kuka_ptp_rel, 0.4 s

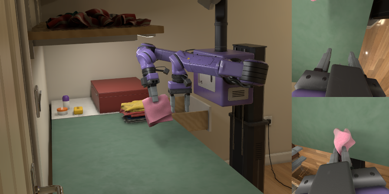R joints 104 33 86 111 -48 -81 92, 410 22 986, -4 38 -93, 12 -92 -38, 12. L joints 118 70 76 134 -38 -113 0, 358 224 984, 1 0 -100, -98 17 -1, 51. Torso joints 702. Base. Camera 929 1683 1398, -27 -94 -22, -96 28 -4

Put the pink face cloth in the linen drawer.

R: PTP_REL {A1 -0.05, A2 0.03, A3 0.00, A4 -0.05, A5 0.02, A6 -0.01, A7 -0.08}
R: GRIP(6.0)
L: PTP_REL {A1 -0.03, A2 -0.11, A3 -0.01, A4 -0.09, A5 -0.01, A6 0.03, A7 0.00}
SET_base({forward -39.0, left 0.0, turn_left -0.22})
